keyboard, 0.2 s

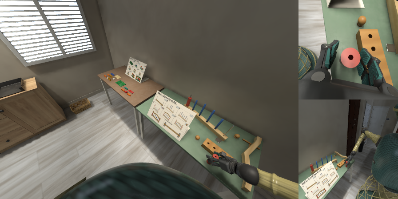R 461 796 245, -19 80 58, 95 0 32, 58. Base. Camera 884, 0 68 73, 100 0 0

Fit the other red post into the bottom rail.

> f1
